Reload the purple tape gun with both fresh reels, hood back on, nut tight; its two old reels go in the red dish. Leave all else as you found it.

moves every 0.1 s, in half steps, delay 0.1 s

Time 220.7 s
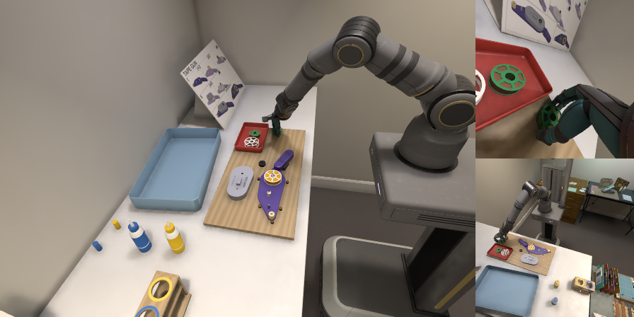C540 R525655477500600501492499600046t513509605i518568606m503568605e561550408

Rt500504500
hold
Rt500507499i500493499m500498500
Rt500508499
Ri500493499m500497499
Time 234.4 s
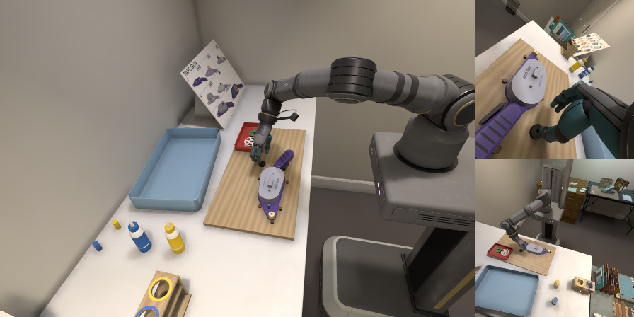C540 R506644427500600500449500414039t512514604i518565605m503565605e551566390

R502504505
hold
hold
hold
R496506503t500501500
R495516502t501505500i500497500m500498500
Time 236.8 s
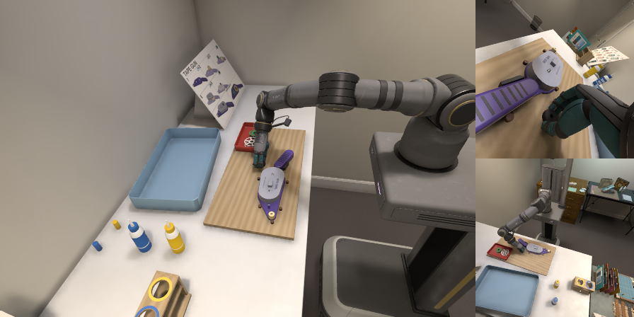C540 R506655429500600500457500410019t513524604i518556605m503556604e550573394

Rt501511497i499491498
Rt501512496i499490497
Rt501508498i499494498m500498499
hold
Rt501506499i500495499m501499500
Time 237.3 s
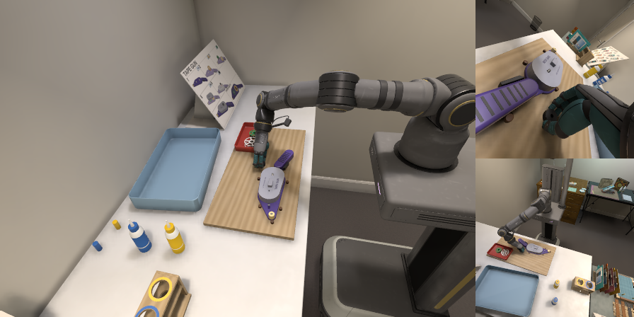C540 R506655429500600500457500410019t513524604i517556605m503556604e550573394

Rt501508498i500493499m501498500
R500498500500498500500t501509498
R500486500500490500500m500497499
R500472500500478500500t501506499i500496499m500499500
R499464502499450502500t501502500i500498499m500500499
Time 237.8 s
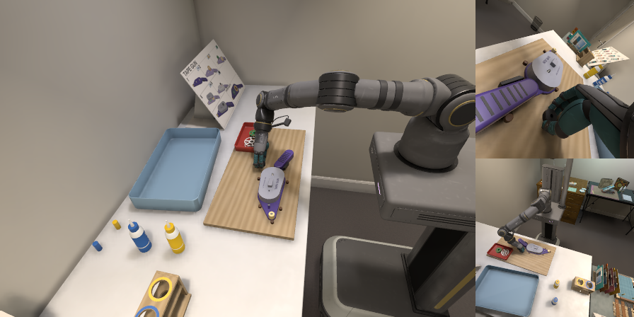C540 R506654429500600500460500409019t513524604i518556605m504556605e550572394

R499464502500422500500t501501500
R501468503500400500500
R502470501500388500500t501505499i499496499m500499500
R503472499500382500500t501509498i499495499
R502474496500376500500t501511497i499493498m500498500
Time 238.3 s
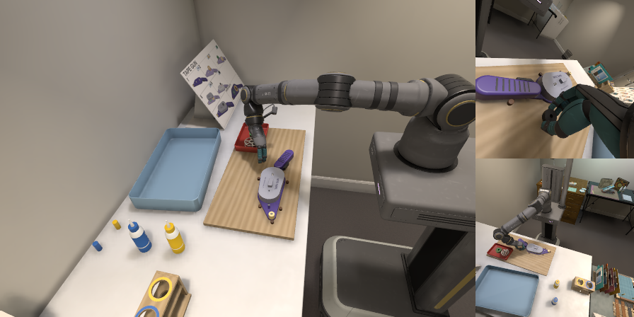C540 R506646429500600500531500405020t513523604i518556605m504556604e551579402

R505478489500372500500t501510497
R507482481500368500500i500492498m500496499
R508488475501364498500t501508498
R507492472501360498500m500497499
R507494472501358498500i499493498
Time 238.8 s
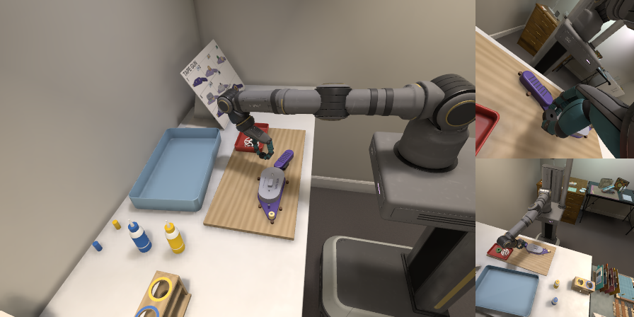C540 R507643426499600500593501463019t513524604i518556605m503555605e549582393

R509494473501358498500t500508498i499494499m500498500
R511494472501358498500t500507498
R511496472501358498500
R511496472500358500500t500506499i500495499
R512496475502358501500t500505499i500496499m500499499
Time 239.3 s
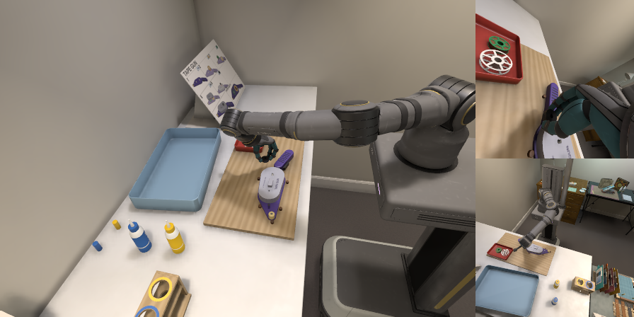C540 R508643419500600499578501563019t513523604i517556605m503555605e556576359

R513498473502362501500t500504499i500497499
R513500473504364502500t501503499i500498499
R513500473502370501500m501500500
R513500473502374501500t501506499i500496499m501499500
R515504474502378501500t500509498i500494499m500498500
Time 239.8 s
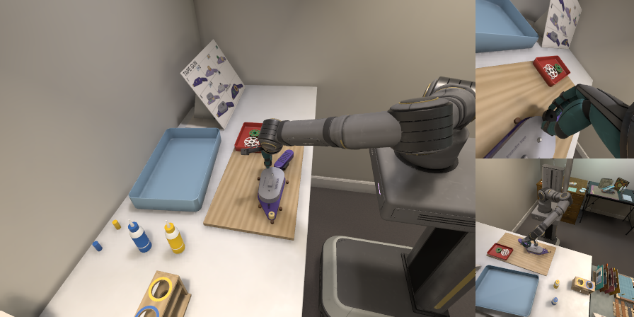C540 R510642413500600499488501599021t513523604i518556605m503556605e572558344

R515506474502384501500t501511497i499492498m500497499
R511508477502398501500
R504506478501414503500t501509498i499493498
R499502484499444502500t501508498i500494498
R498498490499470502500t500507499i500494499
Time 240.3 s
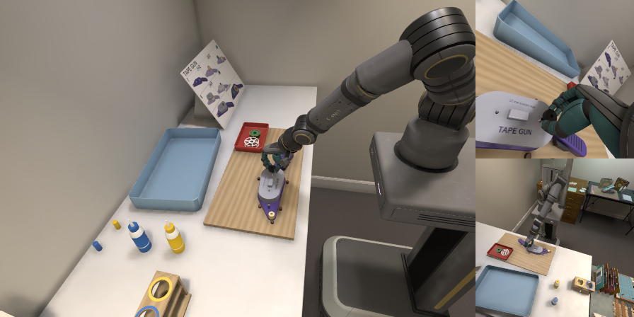C540 R513644408500600500421500561019t513524604i517556605m503555605e574534369

Rt500507499i500495499m500498500
hold
Rt501506499i500496499m500499500
Rt501504499i500497499
Rt501502499i500498499
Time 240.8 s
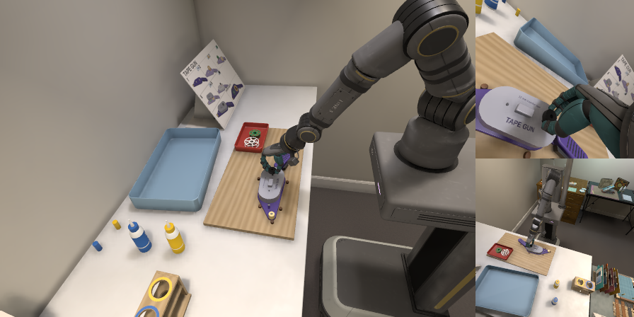C540 R513644407500600500418500557020t513523605i518556605m503556605e574533371

R501504503i500499500m500500499
R501510503t500502500
R501514503t500504500i500497500
R501514503t500505499i499495499m500499500
R502512501i499496499
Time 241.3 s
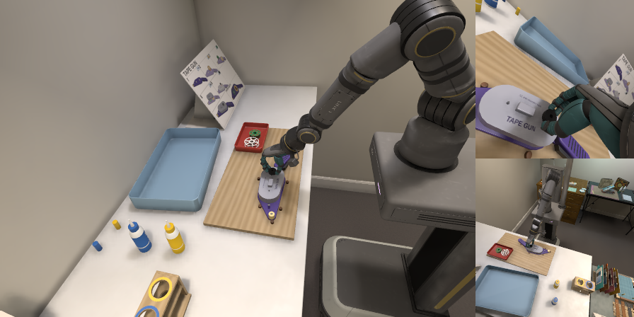C540 R513646408500600500418500557021t513523605i518556606m503556604e573534372

R500508500m500498500
Ri500497499
Rt500504499
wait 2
R502504505498528499500t500508499i500495499m500498500
R504506506499560497500t501511497i500493498m501497499
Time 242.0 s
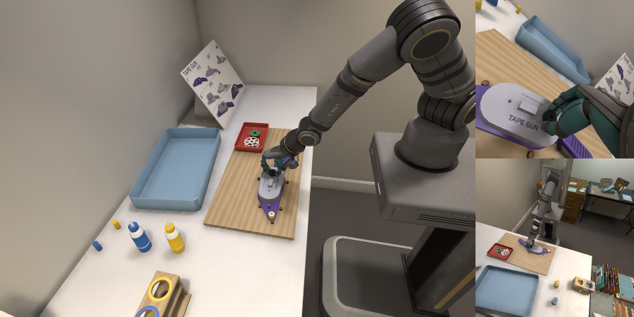C540 R513647408500600500418500557020t513523604i518556605m503555605e572535370

R502504505501592498500t501513497i499492498
R498498504502612501500i499492498e520672309
R495496502503626504500t498512497
R495496502503634504500t497512497
R496498503504640502500
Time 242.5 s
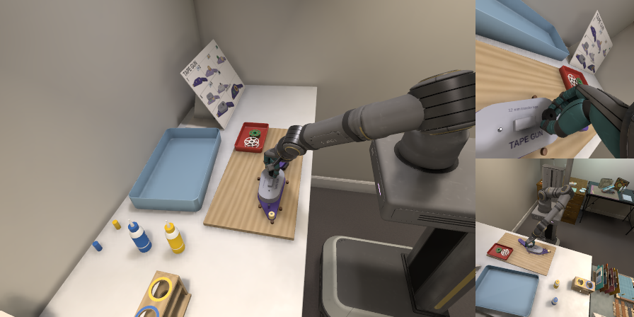C540 R513647408500600498477502597019t514522605i518555605m504554604e574566339

R499500502503642499500t500511497i499495498m500499500
R501500503504644497500t503509498i499495499
R501500503502644496500t504508498i500496499
R503500504501644498500
R501500503501642498500
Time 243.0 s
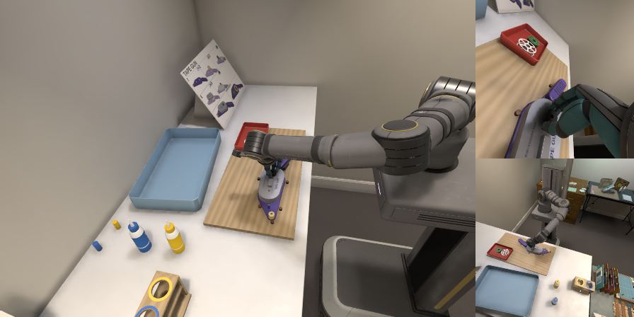C540 R513647408499600500573501568019t512523604i518555605m504555605e559579352

R501500503498642499500
R500500504498642499500t502509498i499494498
R502500505498644499500i499493498e470478606
R501500503498644499500t502510498m500497499e480466590
R501498503498644499500
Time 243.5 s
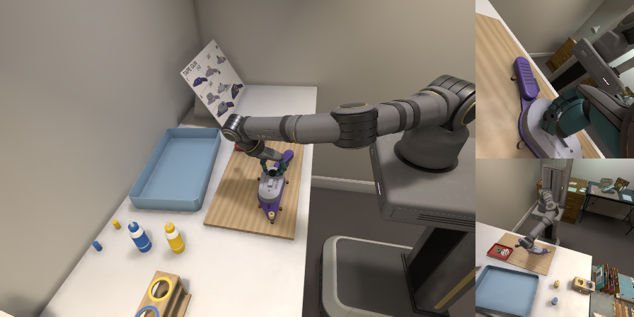C540 R513648408499600501596501471019t512523604i518555605m504555605e550577375

R499498502498642499500t503511497i499493498
R499500502498642499500
R500500500497644501500t503509498
R500500500497644501500
R500500500499644502500
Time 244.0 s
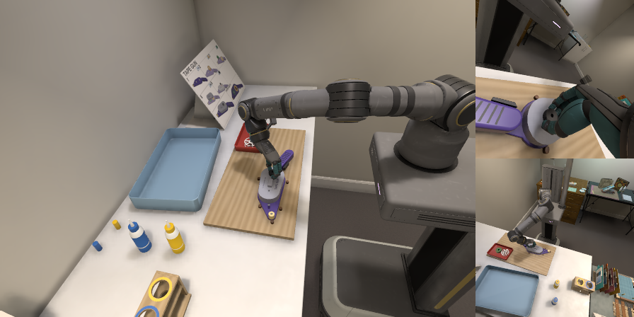C540 R513647408500600500522500402019t513524604i517556605m504555605e551567379

R499502502500642500500e526440461
R499502502501642498500
R499500502498642499500e538446441
R502500501500642500500t499510497
R502500501500642500500e554450426
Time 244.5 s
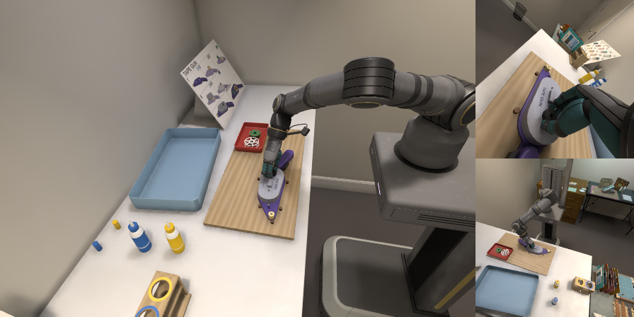C540 R513648408500600500426500433019t515523605i517556605m504554605e558555369

R501500503500640500500
R499500502500640500500e561460430
R501500503500640500500
R501500503502642501500t500512497
R499500502503642499500
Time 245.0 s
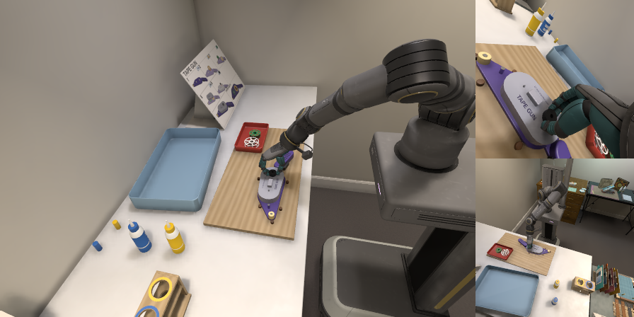C540 R513648408500600499405500531019t514523604i517555605m504554605e571545356

R498500504503642499500
R498498504503640499500
R500498504503640499500
R501500503500642500500e455536529
R501500503498642499500
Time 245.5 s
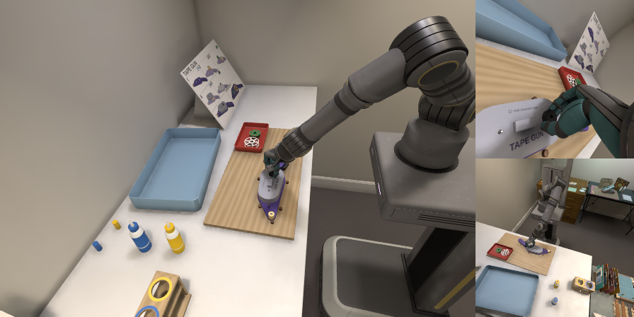C540 R513648408499600500480500598019t513522604i517554605m504554605e568543363

R501500503498642499500
R501500503499640497500t501511498i500494499
R500500504499640497500
R498500504499640497500
R498500504498640499500t501509498i500495499m500499500
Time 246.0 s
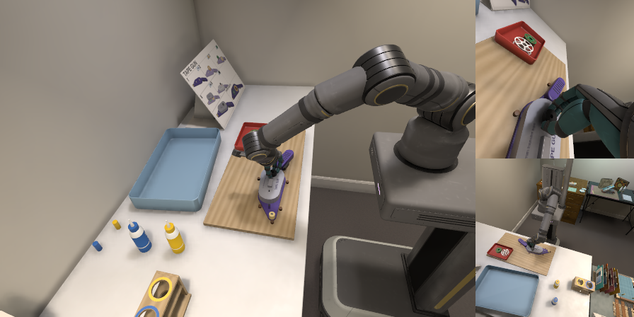C540 R513648408499600500576500565019t513523605i518555605m504554605e556557372

R500502504500640500500t501506499i500496499
R500502504500640500500t500505499i500497499m500499500
R501502507499624497500t500504499m500500499e485538553
R501502507499604497500t500503499i499498499e489550504
R499502506500574500500e489562468
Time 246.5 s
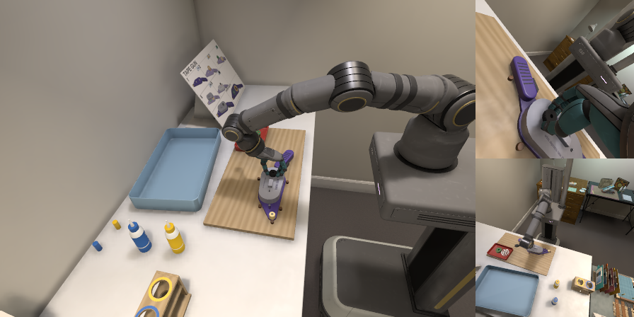C540 R513648408500600500596500472020t512522605i518555605m504555605e551567384

R496500505501542503500t502506499i500498500m500499500
Rt503511498i500495499m500498500
Rt502512497i500492498m500497499
Rt501508498i499493498
Rt501506498i499494498m500497499
